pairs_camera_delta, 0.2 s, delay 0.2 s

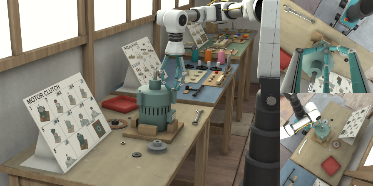R 146 -24 1704, -1 96 29, -35 27 -89, 25, tips 0 -20 200, 16 10 199, -16 9 199. Base. Camera 696, 1 -96 -29

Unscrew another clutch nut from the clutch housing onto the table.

position x=+0 y=+2 z=+0 rotation rx=+0.0 ry=+0.0 rz=+0.1 grip=-1 thumb thumb_x=+0 thumb_y=+1 thumb_z=+0 index index_x=-1 index_y=-1 index_z=+0 middle middle_x=+1 middle_y=-1 middle_z=+0 | base forward=+0 left=+0 turn_left=+0.0
